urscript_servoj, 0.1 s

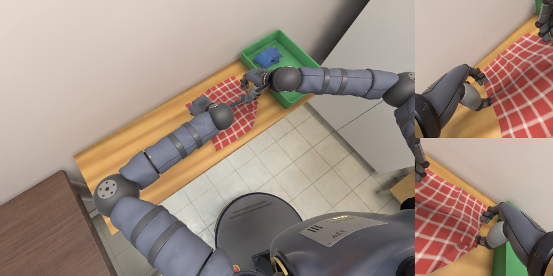R joints 75 28 -84 96 44 -71 63, 596 -49 60, 0 0 -100, 98 18 0, 40, tips 15 20 124, 24 74 126, 7 74 125, -10 40 66, -21 39 60. L joints 76 40 -88 110 41 -84 86, 553 140 59, 0 0 -100, -98 -21 0, 40, tips 15 -20 125, 24 -75 125, 7 -75 125, -10 -40 65, -21 -39 59. Torso joints 638. Base. Camera 228 238 751, 33 -10 -94, -32 -95 -1
servoj([1.3051, 0.4888, -1.4741, 1.6807, 0.7724, -1.2361, 1.0973]) # right
rq_move(150) # right
set_thumb([0.015, 0.020, 0.124]) # right
set_index([0.024, 0.074, 0.126]) # right
set_middle([0.007, 0.074, 0.125]) # right
set_ring([-0.010, 0.040, 0.066]) # right
set_little([-0.021, 0.039, 0.060]) # right
servoj([1.3265, 0.6897, -1.5380, 1.9284, 0.7071, -1.4616, 1.5041]) # left
rq_move(149) # left
set_thumb([0.015, -0.020, 0.125]) # left
set_index([0.024, -0.075, 0.125]) # left
set_middle([0.007, -0.075, 0.125]) # left
set_ring([-0.010, -0.040, 0.065]) # left
set_little([-0.021, -0.039, 0.059]) # left
set_torso([0.638])
set_base([0.000, 0.000, 0.0000])

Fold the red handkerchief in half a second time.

servoj([1.2924, 0.4764, -1.4678, 1.7402, 0.7149, -1.3666, 1.2662]) # right
rq_move(140) # right
set_thumb([0.015, 0.018, 0.124]) # right
set_index([0.024, 0.076, 0.125]) # right
set_middle([0.007, 0.076, 0.125]) # right
set_little([-0.021, 0.039, 0.059]) # right
servoj([1.3367, 0.7219, -1.5337, 1.8835, 0.7448, -1.3164, 1.3178]) # left
rq_move(139) # left
set_thumb([0.015, -0.017, 0.125]) # left
set_index([0.024, -0.077, 0.125]) # left
set_middle([0.007, -0.076, 0.125]) # left
set_ring([-0.010, -0.040, 0.066]) # left
set_base([0.000, 0.000, -0.0002])
